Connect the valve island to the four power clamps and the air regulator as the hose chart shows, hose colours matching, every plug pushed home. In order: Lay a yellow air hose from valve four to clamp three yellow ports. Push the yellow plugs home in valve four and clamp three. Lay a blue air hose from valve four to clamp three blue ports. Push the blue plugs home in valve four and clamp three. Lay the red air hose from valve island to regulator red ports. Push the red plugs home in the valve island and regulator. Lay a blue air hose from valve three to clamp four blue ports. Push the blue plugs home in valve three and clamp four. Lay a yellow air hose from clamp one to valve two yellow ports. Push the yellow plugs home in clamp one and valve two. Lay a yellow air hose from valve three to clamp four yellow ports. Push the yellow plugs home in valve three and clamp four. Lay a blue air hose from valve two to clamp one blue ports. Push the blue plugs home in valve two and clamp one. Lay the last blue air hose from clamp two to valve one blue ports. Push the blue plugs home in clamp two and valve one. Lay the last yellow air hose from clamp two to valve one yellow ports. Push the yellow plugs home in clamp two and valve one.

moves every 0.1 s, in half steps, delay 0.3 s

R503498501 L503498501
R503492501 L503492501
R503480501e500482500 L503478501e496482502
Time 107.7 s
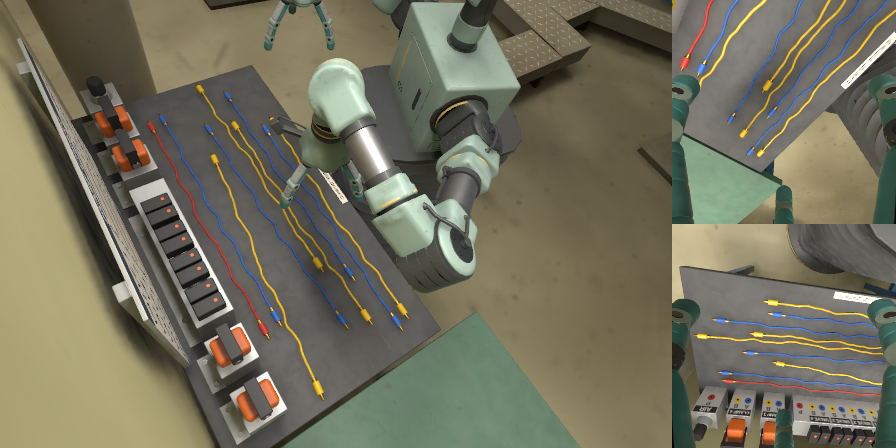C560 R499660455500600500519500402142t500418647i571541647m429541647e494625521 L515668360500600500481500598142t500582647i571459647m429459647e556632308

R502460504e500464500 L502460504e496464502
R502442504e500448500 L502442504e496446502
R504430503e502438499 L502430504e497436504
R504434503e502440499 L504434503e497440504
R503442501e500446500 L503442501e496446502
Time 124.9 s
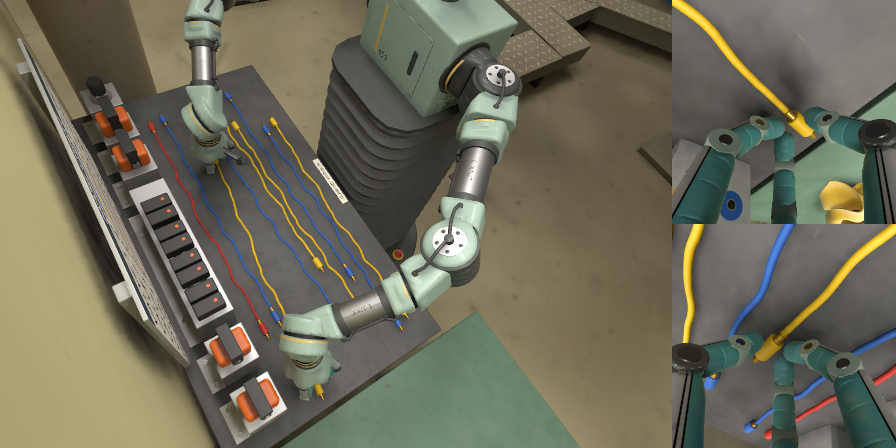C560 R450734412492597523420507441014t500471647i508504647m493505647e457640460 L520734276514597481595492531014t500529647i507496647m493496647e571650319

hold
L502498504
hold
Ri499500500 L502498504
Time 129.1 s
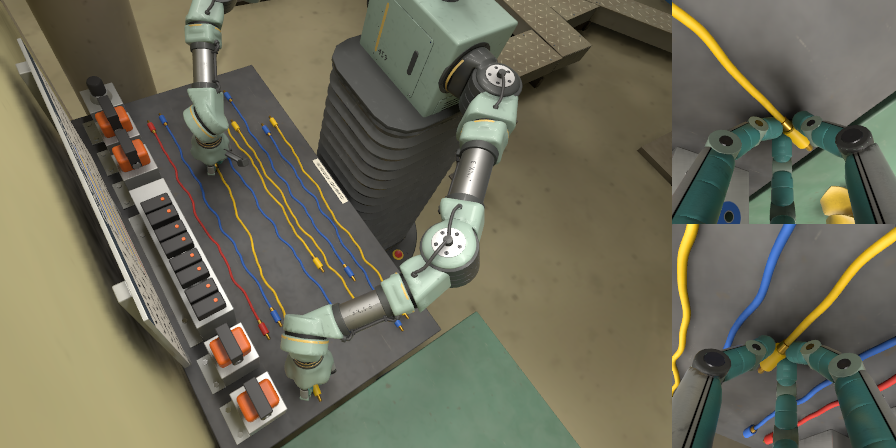C560 R450735413491597523419507441009t500483649i508506647m493507647e457640460 L520735276514597479595493531008t500517650i507494648m493494647e572651319

R563436535523500520500 L501432529470522493500
R582438550519498515500 L501434538475532495500
R596442561515498512500 L499440543482538496500
R599448566510498506500 L498446544490542498500
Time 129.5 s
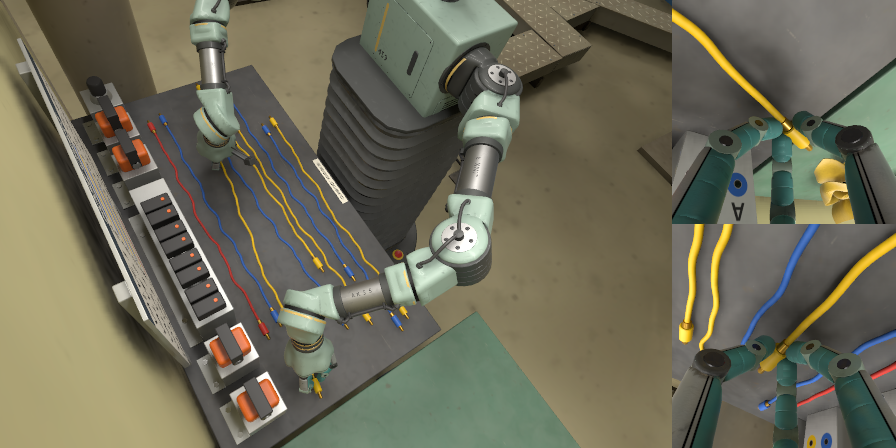C560 R455726415483592534419506442009t500483649i508506647m493507647e460633454 L520726278515592464597494525008t500517650i507494648m493494647e574643317

R594454562506494504500 L494452546495544498500
R563464544503486501500 L488462547497542499500
R528474524501476502500 L481472550498540501500
R487484500500466500500 L474484554499536503500
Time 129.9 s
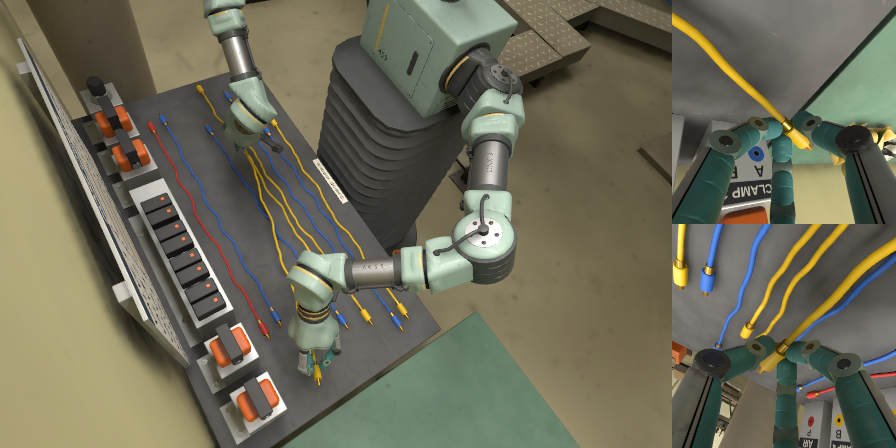C560 R471718425477589540420505441009t500483649i508506647m493507647e464621452 L520717285507588454600494503008t500517650i507494648m493494647e581637316

R460492482500458500500e483516520 L468492557501534502500
R443496473498452501500 L463496559501532502500
R440498470498450501500 L458498564501530502500
R440500474497450499500 L451498576503530501500
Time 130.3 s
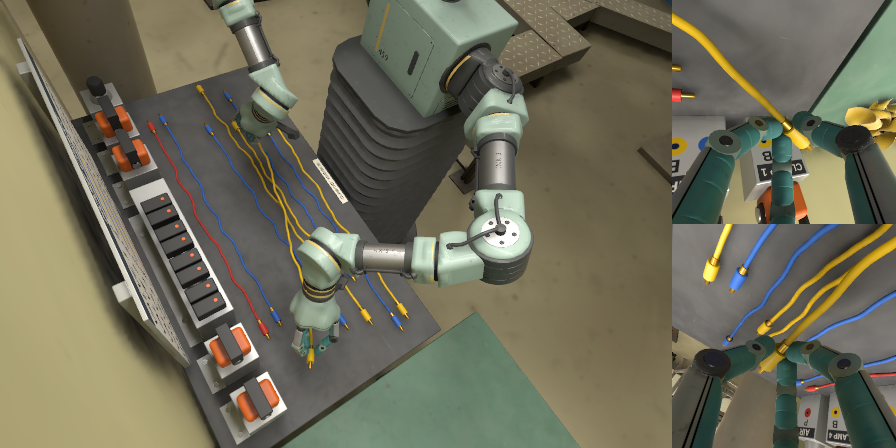C560 R473714427471588536429505430009t500483649i508506647m493507647e464617453 L516714292497588453599494484008t500517650i507494648m493494647e583636316

R443500477497452499500 L442498590503530501500
R445500481496454497500 L434500603504530500500
R447502484495452498500 L426502614504530500500
R449502483496452497500 L424502619504530500500e415500527
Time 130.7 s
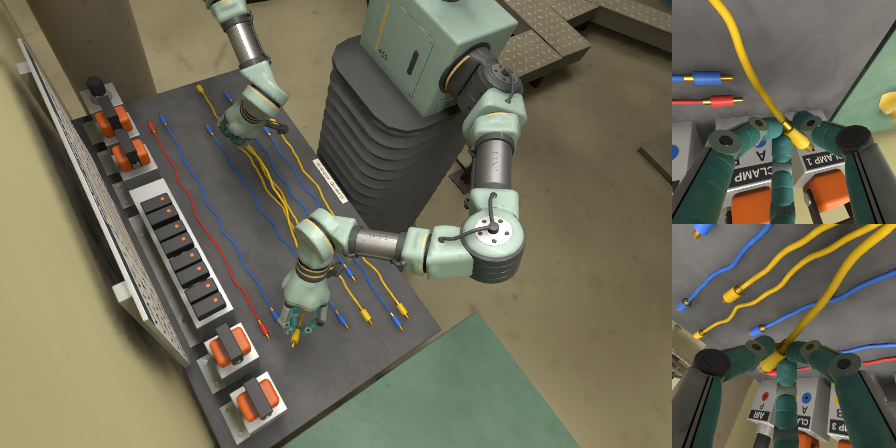C560 R463715421463589526451505413009t500483649i508506647m493507647e461621457 L509714302489589455594495467008t500517650i507494648m493494647e581636316

R450504485496452497500 L422502620504530500500e412496534
R452502486495454496500 L424502619506530499500e413502535
R454504490495456496500 L424504619508528498500e411508541
R458504492496456493500 L424504619508526498500e409512546
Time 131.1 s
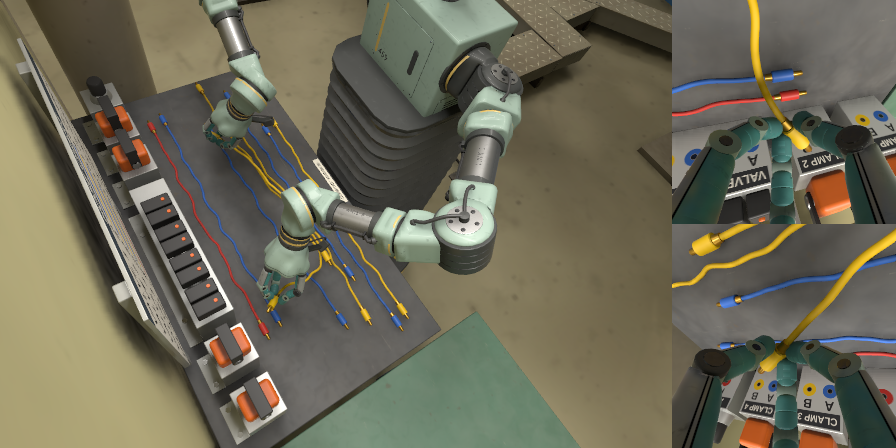C560 R454715418459590514476504403009t500483649i508506647m493507647e457626465 L496715320482589459587496451008t500517650i508494648m493493647e570636319

R463510494498458492500 L424510619509526495500e405512555
R466510495500460491500 L424510619509526495500e408518558
R469508496500460491500 L421508619509526495500e409518564
R469508496500460491500 L424510619509524495500
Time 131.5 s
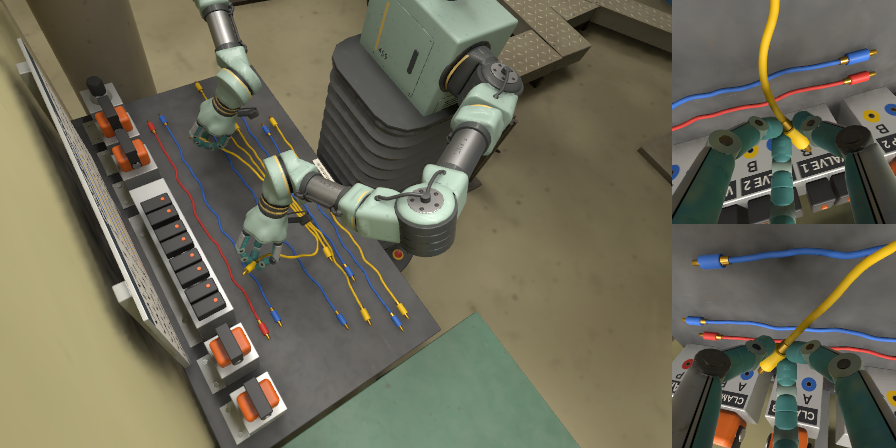C560 R446717415460592502501503400009t500483649i508506647m493507647e453631474 L484716340477591466578497438008t500517650i508494648m493493647e555636325

R470512498501460488500 L423512618508524494500
R470510495499460489500 L425510617510524493500
R470510495499460489500 L426510610510524493500
R469514491500460491500 L434514590510524493500
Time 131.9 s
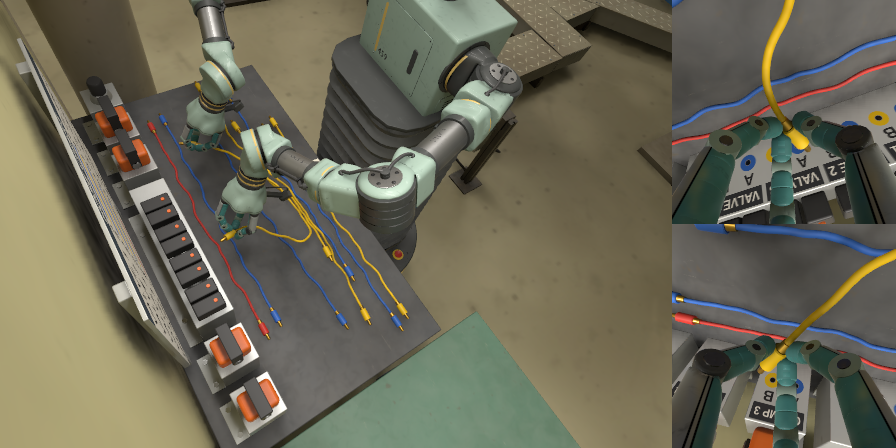C560 R441719414466594494523502403009t500483649i508506647m493507647e451636481 L470719359476593474569498427008t500517650i508494648m493493647e541638335

R467518488502460490500 L440516562508524494500
R467520483503462492500 L450522530508524494500
R469520482503466492500 L462522504506522495500
R479514486502476495500 L478516491
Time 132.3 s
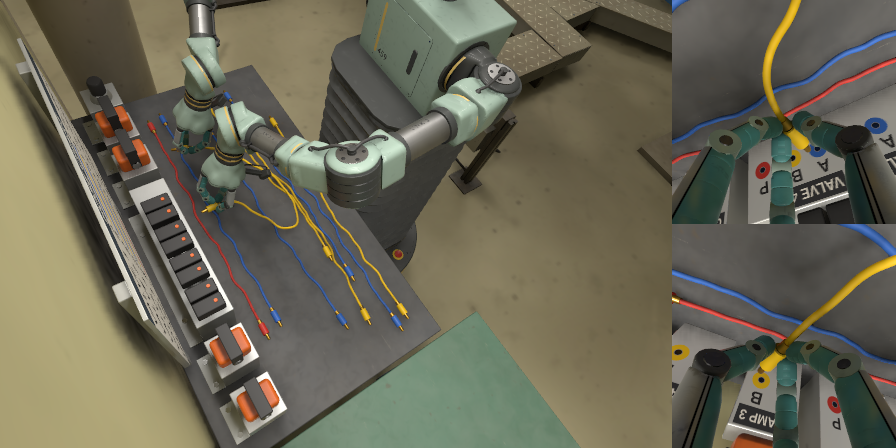C560 R435721413474596487545500411009t500483649i508506647m493507647e450641487 L458721376477596482558499419008t500517650i508494648m493493647e528642348

L492506493504508498500
hold
R504498500
hold
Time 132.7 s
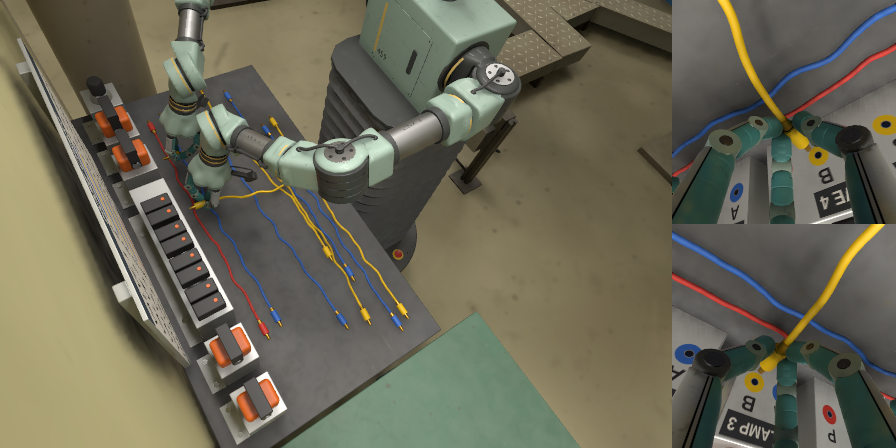C560 R430725410481597484560499420009t500483649i508506647m493507647e450646486 L451725378479597488549500413008t500517650i508494648m493493647e524648353

L502498499
hold
hold
hold
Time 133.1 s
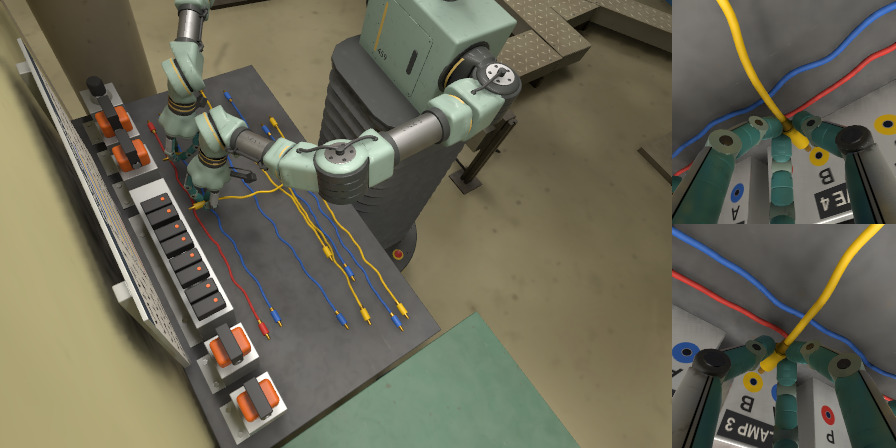C560 R430725410481597484561499420009t500483649i508506647m493507647e450647486 L451725378479597489548500412008t500517650i508494648m493493647e524648353

hold
R505494497 L505496497498500501500
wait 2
L504498498
hold
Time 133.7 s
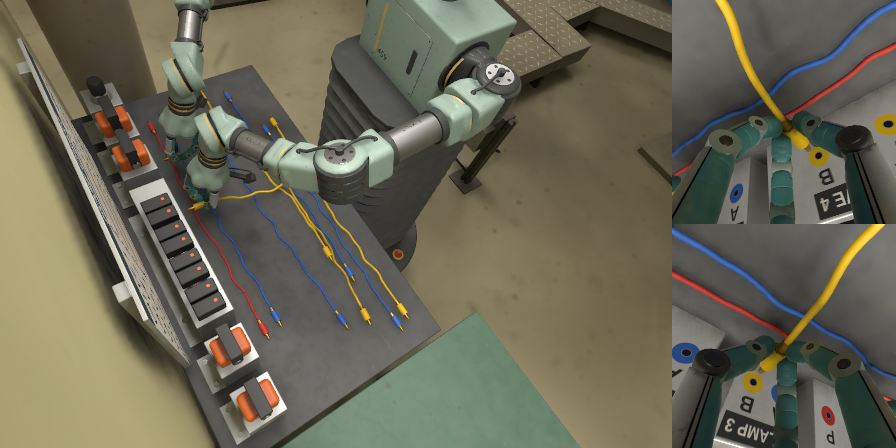C560 R430725410481597484560499420009t500483649i508506647m493507647e450647486 L451725378479597489548500412008t500517650i508494648m493493647e524648353

hold
R498498496501502502500 L496498497502498499500
R491498491500502504500 L490498494
R485498488498502505500 L486498489
R483498488498502505500 L485498488502500499500
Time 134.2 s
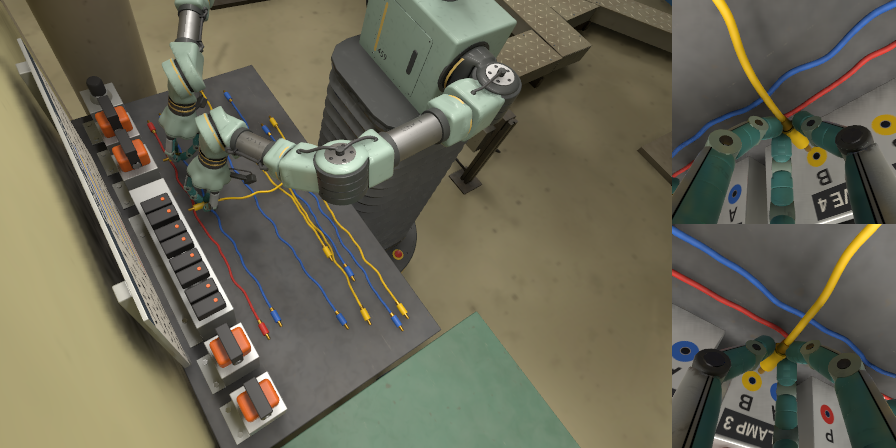C560 R430725409481597484560499420009t500483649i508506647m493507647e450647486 L451725377479597488548500412008t500517650i508494648m493493647e524648353

R486498489 L486498489
R491498491 L489498492502500499500
R494496492 L493498495
R495496494 L495496494
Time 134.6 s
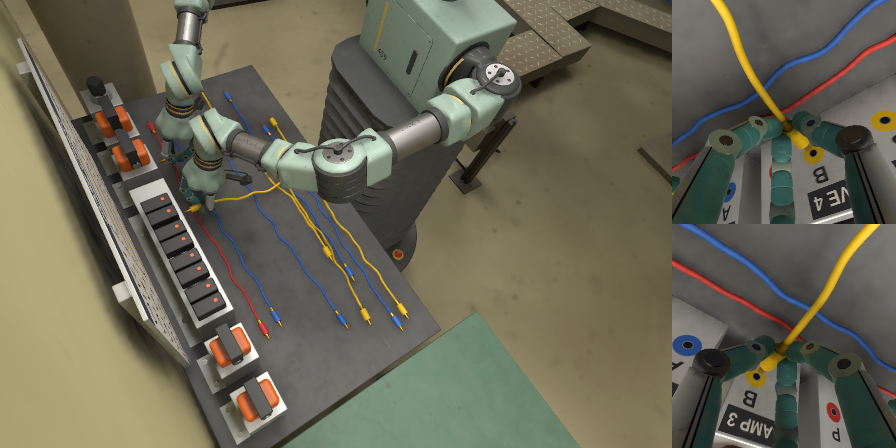C560 R428725408479596484560500420009t500483649i508506647m493507647e450647484 L449725376479597489549500413008t500517650i508494648m493493647e524649354

R495496494498500501500 L495496494499500503500
R493496495 L495496494497500504500
R495496494 L495496494
R493494495 L495496494497500504500
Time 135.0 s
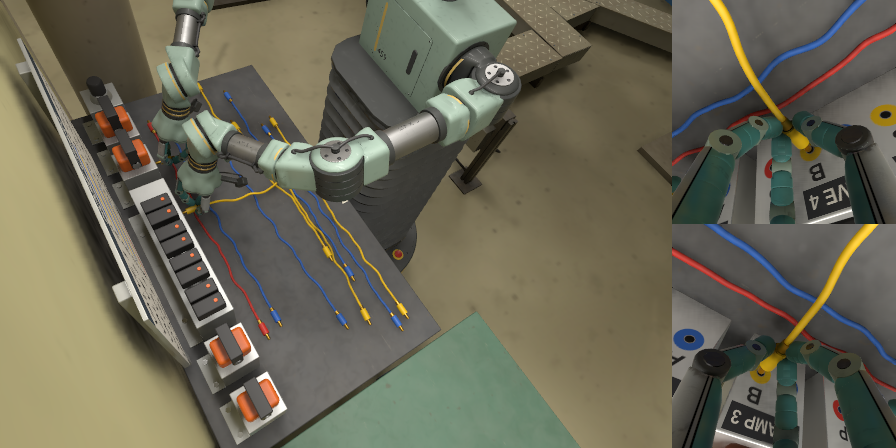C560 R426725406478596484559500420009t500483649i508506647m493507647e451647483 L447725375480597490549501413008t500517650i508494648m493493647e523650356

R495496496
hold
R499498498499500503500
L499496498
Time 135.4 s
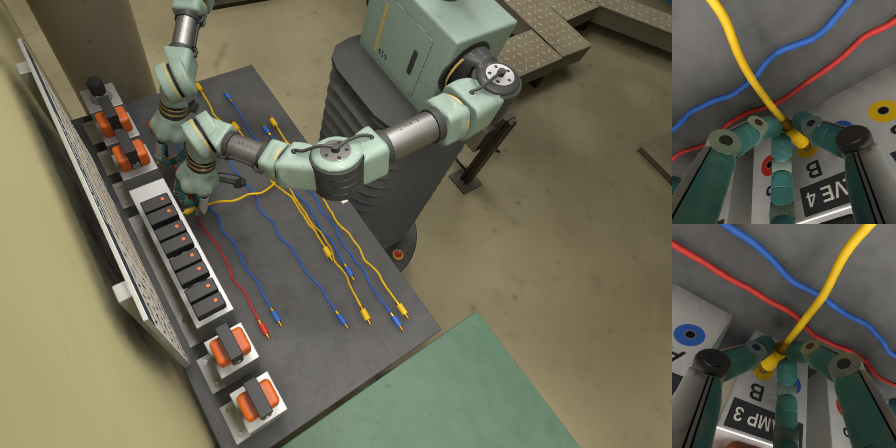C560 R425725406478596483559500420008t500483649i508506648m494507647e451648482 L446725374479597489549500413008t500517650i508494648m494494647e523651356

hold
hold
R500496500498500505500t500500497i507504499m489502500 L501498497494500505500t500498496i507497498m491498500
R502498499496498513500t500498496i511506498m485504499 L502498499488500513500t500502495i511495497m486496499
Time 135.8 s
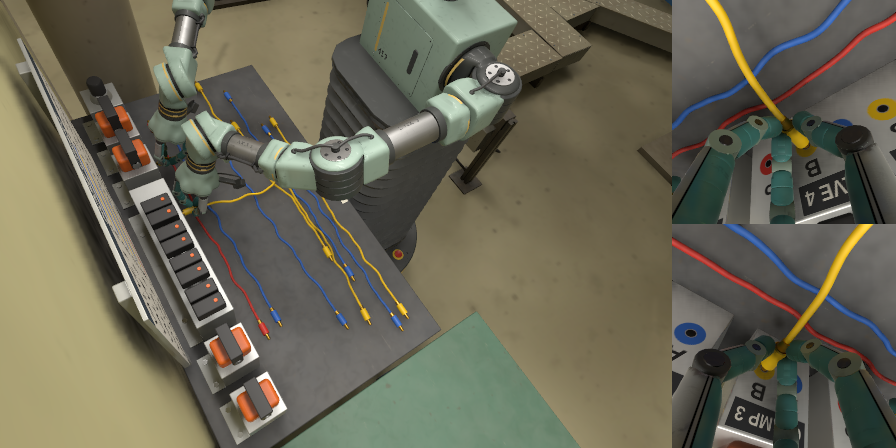C560 R425725405477596483559500419008t500483649i509505648m494507647e451648482 L445725374478597488549500413008t500517650i508494648m494494647e522651356

R503500501492496524500t500498496i512506498m484504499 L504500500480502519500t500502495i512495497m485495500
R506502504489496535500i508504499m487504499 L505502502475504526500t500502496i511496498m487496500
R506502504487496540500t500499501i501501501m490503501 L505502502470506529500t500501500i503499501m489497501
R508504503485494541500i498499501 L507504501466506531500t500501502i499500502
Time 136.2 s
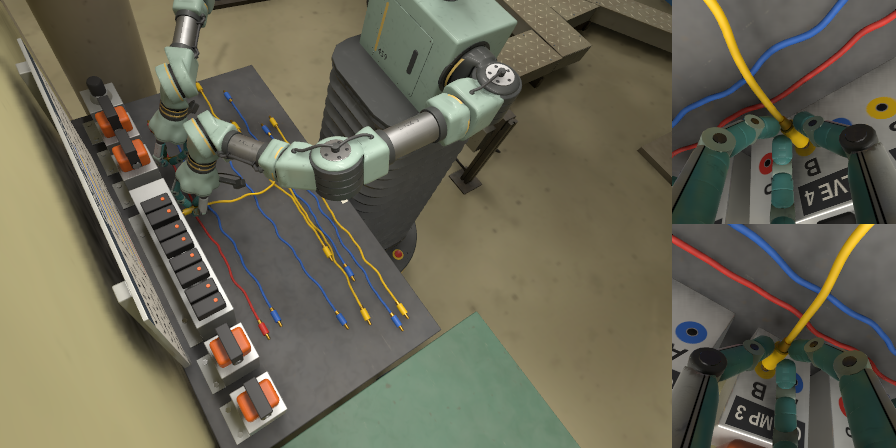C560 R424725405475595482559501420015t500482647i513508646m489508646e451648482 L445726374476596486549499413014t500518647i512492646m490493646e523650356

R507504501485494541500 L505504502467506532500t500500502i497501502
R507504501485494541500m498501501 L505506502467506532500m497499501e498512505
R505504502485494541500m504499501 L507506501467506532500i498501500m501500501
R504504503483494542500m506498500 L507506501467506532500m505501501
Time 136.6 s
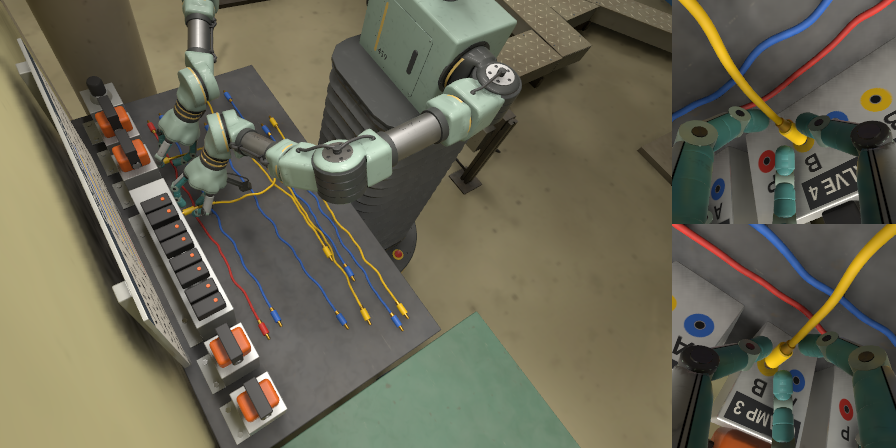C560 R424726406454585474561509421029t500480646i519511646m477511646e450652487 L445726373459586470547491412029t500520646i520489646m478489646e524650354

R504504503484494544500m506498500 L505504502467506532500m506502500
R503504501484494544500 L504504500467506532500m505502500
R503504501484494544500 L504504498467504532500
R500502500483494542500m501500500e514554502 L503504496467504532500
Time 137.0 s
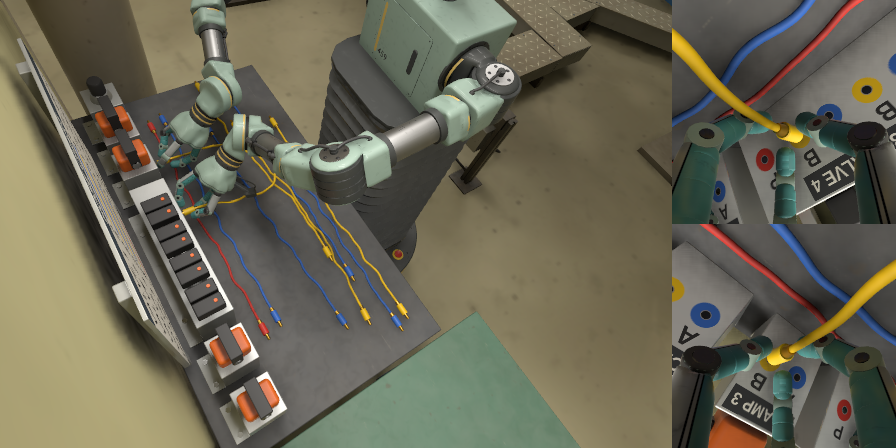C560 R424727406437570466561516422026t500480647i517510646m480511647e451659490 L445727373444571457546483413027t500520646i517490647m479489647e524653355

R500502500483494542500 L503502496465504533500m501500500
R502500499485496541500 L502500499467506532500
R504500500490496530500 L504500500476504523500e498534519
R504498500 L504498500
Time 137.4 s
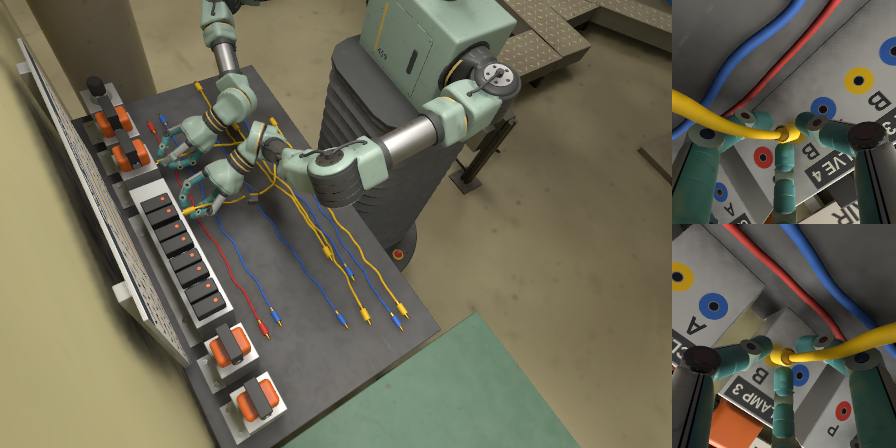C560 R423727406425552459559523422024t500480647i517510646m482510646e453666492 L445728372433553448547476415024t500520646i517490647m482490647e523659357

hold
hold
hold
Rt500504500i497498500m503498500 Lt500497500i496502500m504502500
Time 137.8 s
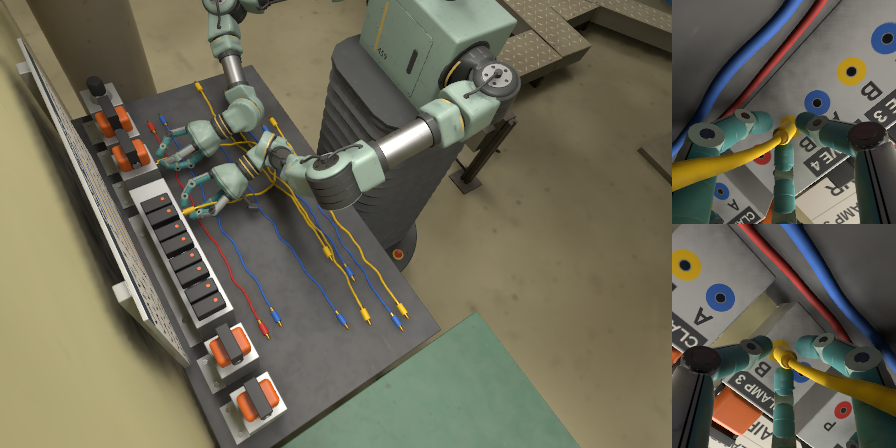C560 R423727406418535455556529422024t500480647i517510646m483510646e455673492 L445727372425535443549471418024t500520646i517490647m483490647e523666360

Rt500505500i496498500m504498500 Lt500496500m505503500
Rt500505500i496498500m504498500 Lt500496500i495502500
Rt500505500i496498500m504498500 Lt500496501i495503500m505503500
Rt500505500i496497500m504498500 Lt500496501i495503500m505503500
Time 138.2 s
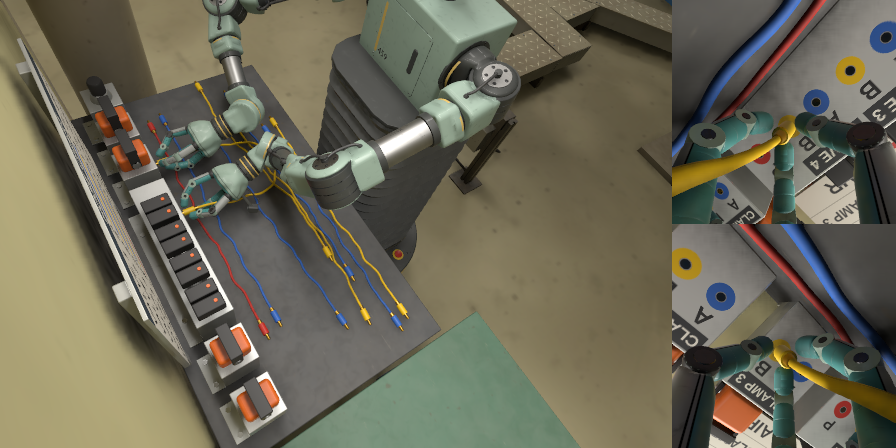C560 R423727406418534454556529422021t500482647i516509646m484509646e455673492 L445727372425534443549471418021t500518646i516491647m484491647e523666360

Rt500503500i500499500m504497500 Lt500495500i500500499m501500499
Rt500505497i493496496m506496496 Lt500495497i492504495m508504495
Rt500514492i481489488m517490488 Lt500486491i480511487m519511487
Rt500521487i473485481m525485481 L502498499t500479486i471517478m528517478
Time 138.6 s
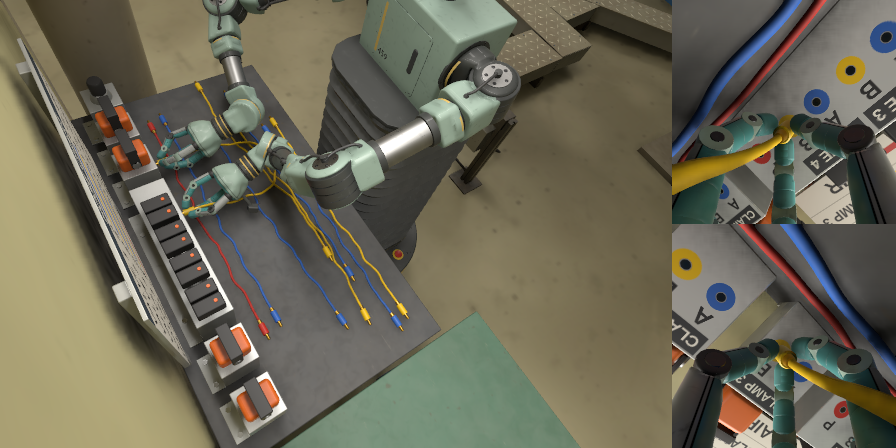C560 R423727406418534454556529422013t500487647i514508648m487508647e455673492 L445727372425534443549471418013t500514648i513493648m487493648e523666360

Rt500516490i479488486m520488486 Lt500477486i471517477m529517477
Rt500516491m519489487 Lt500478486i472516478
R498498496 L498498496
R494496492m520489487 L493498495
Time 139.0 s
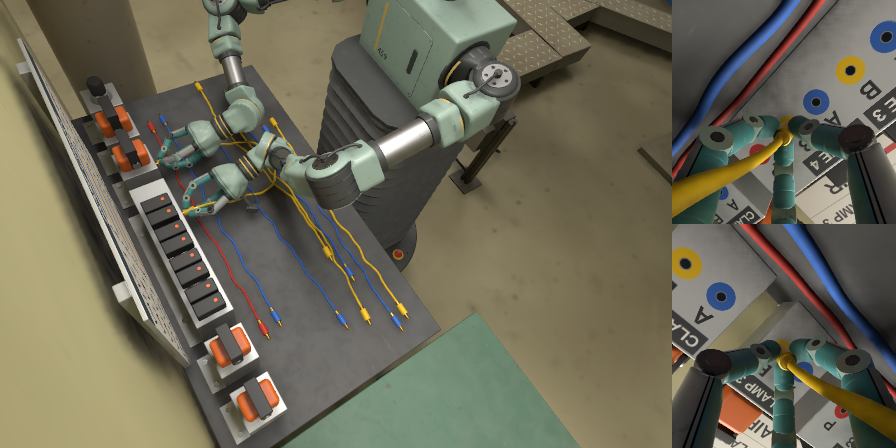C560 R423727406418534454556529422010t500488646i512507646m489507646e455673492 L445727372425534443549471418009t500513646i510494646m489494646e523666360

R487496488 L486496489
R481494485t500518490i478487484m522487485 L482496487
R478496484t500520488i475485482m524486482 L480496483
R480496483t500522486i473484479m527484479 L478498482
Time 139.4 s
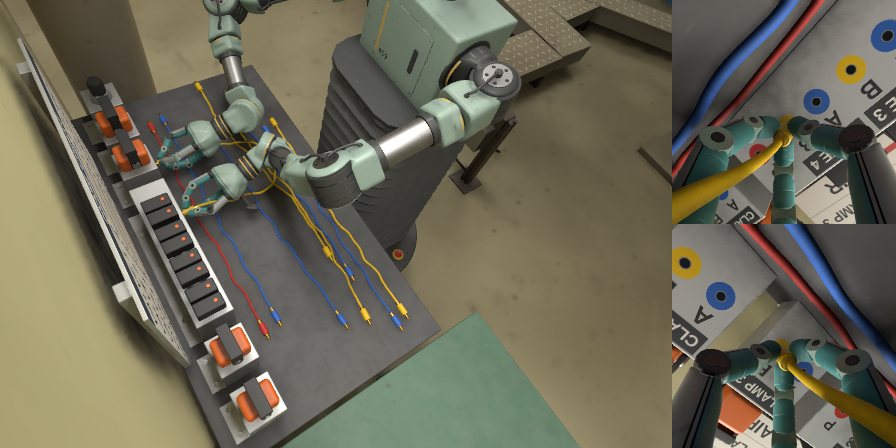C560 R422727405418534454556529422010t500488646i512507646m489507646e455673492 L444727372425534443549471418009t500512645i510493646m489493646e523665361

R481498485 L478498482
R481500485m526485480 L481500485e502506499
Re498494487 L484500486
hold
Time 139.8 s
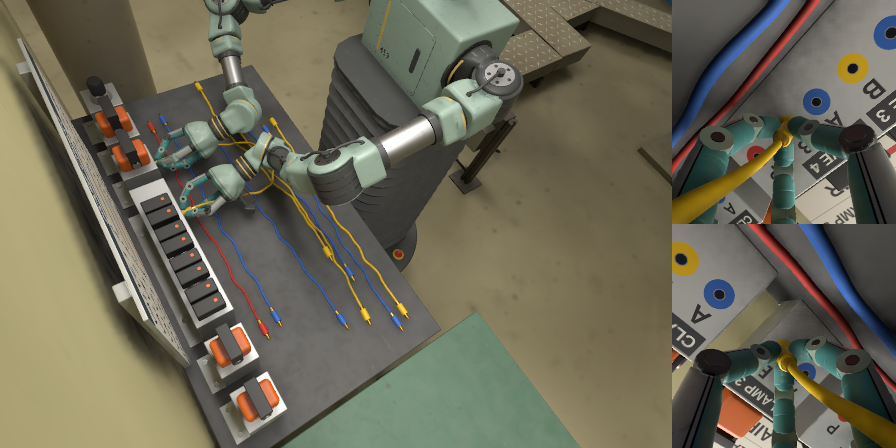C560 R421727404418535454556529422009t500489645i512507645m489506645e455672491 L443727371425534443549471418009t500513645i510494646m489494645e523665361

hold
hold
hold
R495500496 L494500492
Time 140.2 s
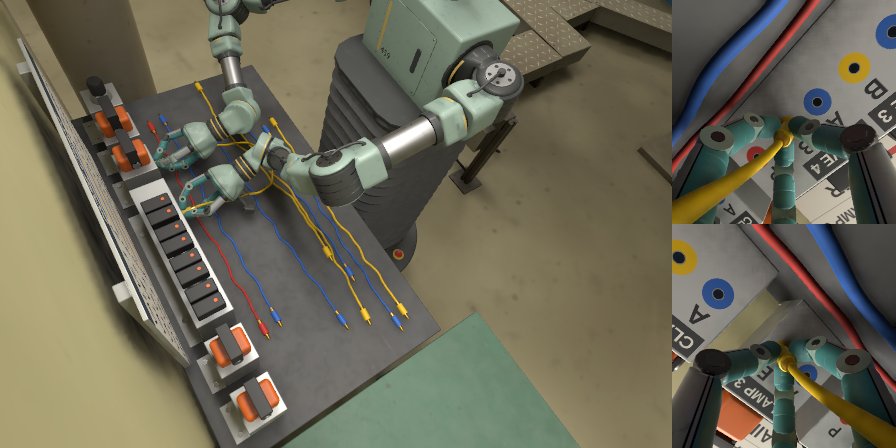C560 R420727404418534454556529422009t500489645i512506645m489507645e455672489 L443727371425534443549471418009t500513645i510494645m489494645e523666361

R503500501 L503500496
R508500503 L507500501
R509500504 L511500504
R509500504
hold
